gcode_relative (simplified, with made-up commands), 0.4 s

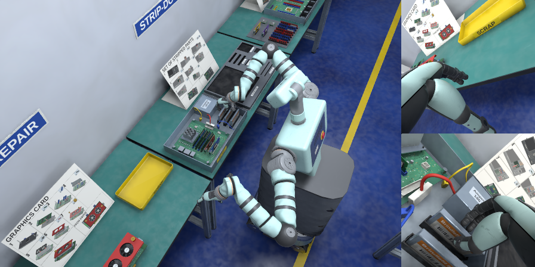R 527 -73 72, 0 -1 -100, 100 -3 0, 19, tips 13 23 105, 18 56 105, 3 55 105. L 319 489 112, 0 0 -100, -87 -50 0, 81, tips 13 10 103, 18 -89 104, 3 -90 105. Base. Camera -15 1029 1511, 32 -50 -80, -88 -47 -6

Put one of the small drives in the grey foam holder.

T1 G91 G1 X0.0 Y-0.3 Z-9.0 A0.0 B0.0 C0.0 S19.3
